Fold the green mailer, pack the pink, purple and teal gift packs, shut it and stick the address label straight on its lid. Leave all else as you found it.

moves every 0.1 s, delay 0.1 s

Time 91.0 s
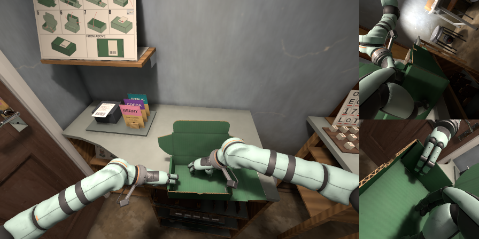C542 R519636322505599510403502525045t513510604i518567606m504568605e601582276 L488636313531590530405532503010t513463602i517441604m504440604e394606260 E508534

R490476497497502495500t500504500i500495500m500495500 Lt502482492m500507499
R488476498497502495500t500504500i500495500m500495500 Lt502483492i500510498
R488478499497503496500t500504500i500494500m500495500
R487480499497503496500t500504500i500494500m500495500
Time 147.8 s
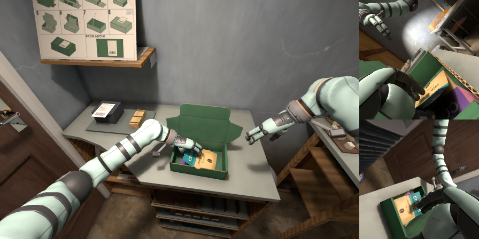C542 R564592326497598521401500487060t513503604i517576605m504575605e619573262 L512631340539592501409538514029t513482604i518440605m503440605e426601291 E508534

R498498500t500497500i500502500m500503500 L490491501502500506500
R495498506500497500500t500496500i500504500m500504500 L485481502503502508500
R490497513501494500500 L480471503504505510500t500503500i500497500m500496500
R483496524502490500500 L478461504506511508500t500509500i500491500m500491500
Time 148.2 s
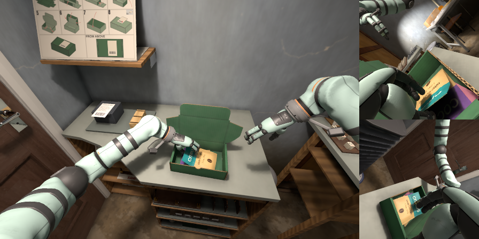C542 R563592327497598520401500485064t513501604i517577605m504578605e618573264 L508627341530595503406530516030t513482604i518440605m503440605e423596294 E508534

R477496534502486501500 L478454504507516505500t500514500i500486500m500486500
R474495538502484501500 L477450505507518504500t500512500i500488500m500488500
R475495536503485500500 L477449506508519504500t500508500
R481495527503489500500 L479452508508520503500
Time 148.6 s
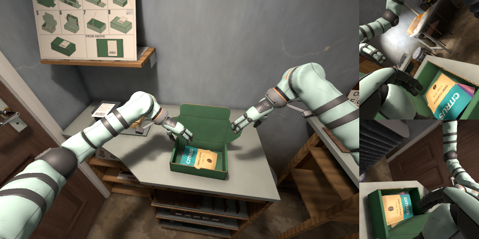C542 R554591341491597521406499466067t513499604i517579605m504579605e604570278 L498609343522597508409518538054t512493604i518427605m503427605e418583300 E508534

R487496516502493500500 L484457512507519503500
R494497507502496500500 L497468522508519504500t500505500i500496500m500496500
L508481531508518503500t500504500
L512491529506513503500
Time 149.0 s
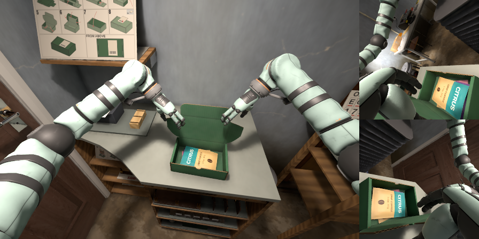C542 R548590350488597522411500454067t513499604i517579605m504579605e593566287 L492591350520597514424507564062t512498604i518424605m503424605e424567307 E508534

R501499499 L510496521504509502500
L505498510
hold
hold
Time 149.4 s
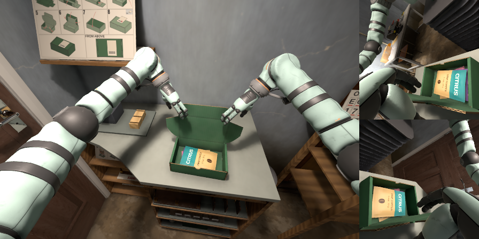C542 R548590350488597522411500454067t513499604i517579605m504579605e592566286 L495589360520597516434501575068t512501604i518421605m503421605e438559310 E508534

hold
hold
hold
hold
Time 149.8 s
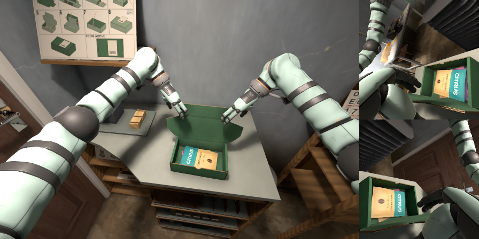C542 R548590350488597523411500454067t513499604i517579605m504579605e593566286 L496589360520597516434501575068t512501604i518421605m503421605e439560311 E508534

R500498499 L500499497
L500499497
hold
hold
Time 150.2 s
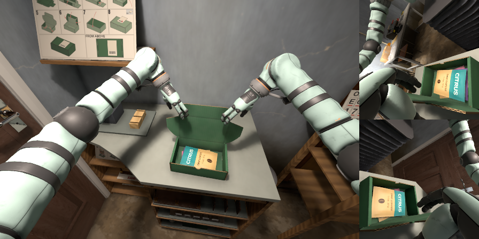C542 R548590350488597523411500454067t513499604i517579605m504579605e593566286 L496590360520597516434501575068t512501604i518421605m503421605e438560310 E508534

R500505498 L499505498
R500512498 L499512498501500501500
R499519498501500500500 L499519499
R499522499 L499522499
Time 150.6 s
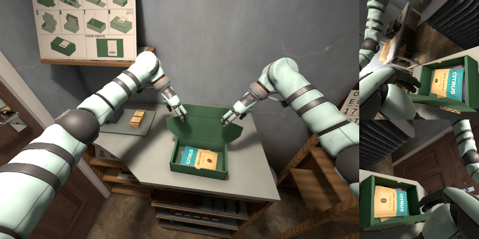C542 R548594350488597523411500455067t513499604i517579605m504579605e593568286 L496594360519597517434500575068t512501604i518421605m503421605e438562310 E508534

R500519499 L500519498
R500512498 L500512498
R500505498 L499505498
hold
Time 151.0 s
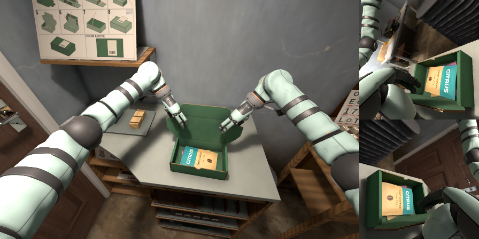C542 R548601350488597523411500454067t513499604i517579605m504579605e592573285 L496601360519597517434500575068t512501604i518421605m503421605e439566309 E508534

hold
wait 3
R499498498 L499498498
hold
hold
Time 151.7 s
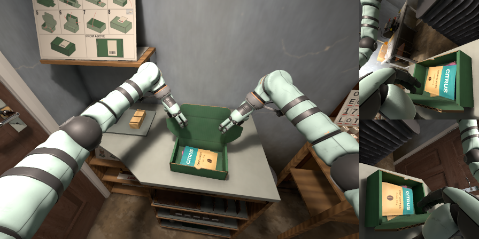C542 R548601350488597523411500454067t513499604i517579605m504579605e592573285 L495601360519597517434500575068t512501604i518421605m503421605e438566309 E508534

hold
R500498498500505500500t500505500i500495500m500495500 L499498497500495500500t500497500i500502500m501501500
R500498496500511500500 L499498496500490499500t500493500i500504500m501502500
R500498496500512500500t500505500m500495500 L499498496500488499500t500497500i500502500
R500498497500512501500t500505500i500495500m500495500 L498498497500488500500t500494500i500507500m500507500
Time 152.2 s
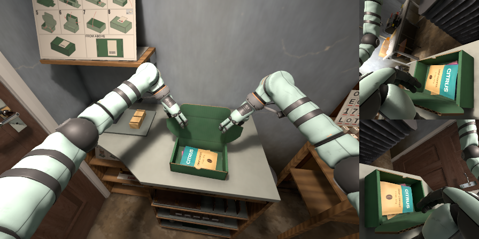C542 R548601349490597524408500462061t513502604i517576605m504576605e595575283 L495601359518597519429500570064t512498604i518423605m504421605e435568309 E508534

R501499497500512500500t500505500m500495500 L498498498500488500500t500495500i500505500m500511500
R502498497500512500500t500507500i500493500m500493500 L497498498500488500500t500492500i500507500m500512500
R502498494500513500500t500511500i500490500m500490500 L496499496500487499500t500489500i500510500m500511500
R502498492500514500500t500504500i500497500m500499500 L495499493500486499500t500494500i500504500m500501500
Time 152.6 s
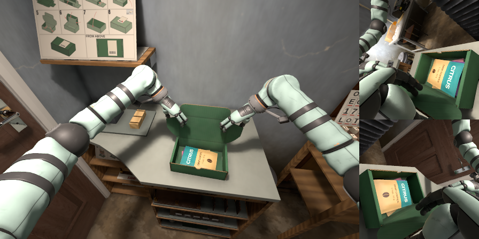C542 R549601349495597525402500480049t513508604i517570605m504570605e599577280 L494601359514597522417500555049t512492604i518429605m504432605e428571307 E508534

R502499491500513500500t501512498i500493499m500496499 L494499492500487500500t501486498i500509499m500503499
R502499490500510500500t502520496i500488498m500492498 L494498491500490500500t503479495i500514497m500507498
R501498490500507501500t503521495i500486497m500490498 L495498491500493500500t503480495i500514497m499510498
R499499490500504501500t503518496i500489498m500490499 L497499490500495500500t503483496i499511498m499510499
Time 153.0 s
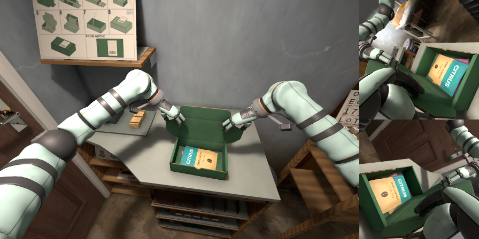C542 R550601345500597526400500499031t512519603i517560605m504566605e604579275 L492601357510596524408500539029t511480603i518441604m504435605e420573304 E508534

R497499491t503514496i500492498m499491499 L500499490500498500500t503487497i499507499m499509499
R495499491t502511497m499490498e498505499 L501499490m500510498
R493498493500502500500t502510497i500495499m500489497 L504499491500499500500t502490497i500505499m500511497
R492498494500504500500t502510497m500489497 L505498492500496500500t502490497i500504499m500511497
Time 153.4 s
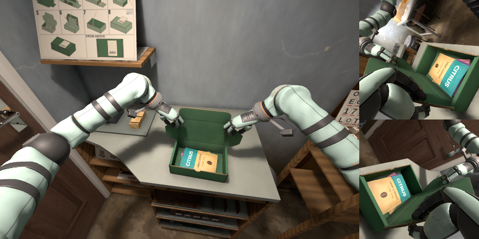C542 R549601342500597526400500502010t512531601i517548602m504559605e606581272 L492601353509596525406500535010t512469602i517452602m504441605e416574303 E508534

R492498496500506500500t502511497i500496500m500491498 L506498493500494499500t502489496i500504499
R491498497500508500500t502512496 L507498494500493499500t502488496m500507499
R490499498500509500500t502513495i500496499m500494499 L508498495500491500500t502487495i500503499
R490499499500509500500t502514495i500496499 L508499495500490500500
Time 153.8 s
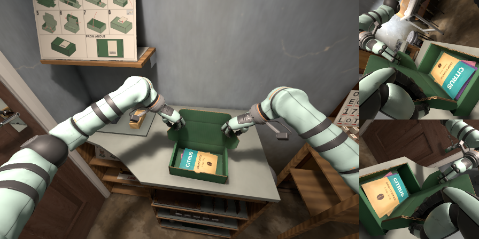C542 R546601340503597526401500511002t512533602i517544602m504551603e606582272 L494601350507596525404500528003t512468602i517456601m503449603e415575302 E508534

R491499498502510500500m500496499 L508499495501490499500t501487495i500504499m500504499
R491500496504511499500i500494498m500496499 L507500494504490499500i500505499
R490503492510511498500t501514495 L506503489510489498500t500487495i500506498
R489506487516510497500i499492497m500497500 L504506483516489496500t500486495i500507498m500502500
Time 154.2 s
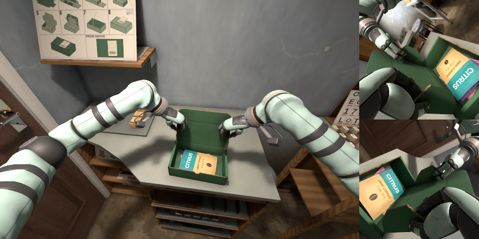C542 R543602340508596528403500526000t513534602i518545603m504546602e606583271 L497602349503596529401500512000t513467602i517455602m504454602e414576301 E508534

R491511481522506497500t500515494 L501511479521493495500
R493515480525502496500 L499515479525498494500
R495519481526500495500t500516493e496543461 L498518480526500494500
R495521483526500495500 L498521483526501495500t501484494
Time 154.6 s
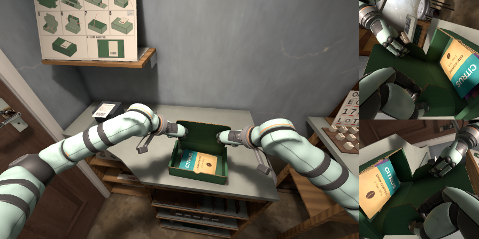C542 R540605334516582554407495535000t513533603i517544603m504543602e609594262 L497606343506582557400505502000t512468603i517456603m504456602e406586294 E508534

R496523485527500495500 L499523485527501495500
R496523486527500495500 L499522486527500495500
R496523487526500495500 L499522487526500495500i500508496
R497522489525500495500 L499522488525500495500
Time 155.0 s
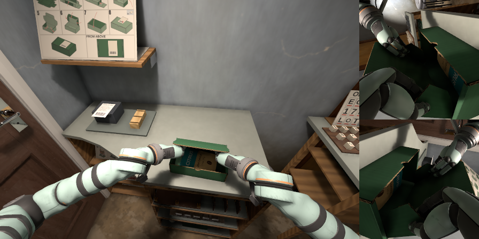C542 R539614328521553582406488532000t512533603i517544603m504544603e605611240 L496614336511553584401512506000t512467603i517455603m504456602e403605274 E508534

R497518492520500495500 L500519491520500496500
R497513495514500496500 L500513494514500498500
R498507497507499498500 L501507497
L501502498502500500500
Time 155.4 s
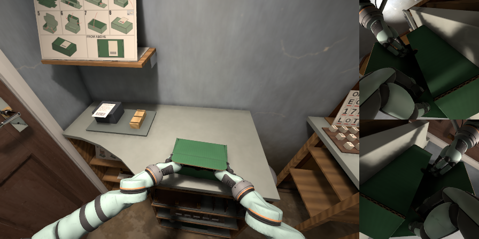C542 R538621325524525594405485528000t512533603i517544603m504544603e597621223 L495621334513525596402515510000t512468603i518456603m504456602e406618255 E508534

L501500499501500500500
hold
hold
R502499498 L498499500
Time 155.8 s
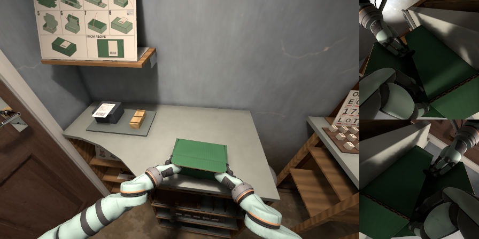C542 R538621325523524594405485527000t512533603i517545603m504544603e597621222 L495622333513523596402515510000t512468603i518456603m504456602e406619253 E508534

R505499498t501512495i500494497 L494499500t501488495i499506497
Rt500504499i500498499 Lt500496499i500502499
R501499499t500499500i500501500m500499499 Lt500501500i500499500
Rt501498500i500502500m500500499 Lt501502500i500498500m500500499
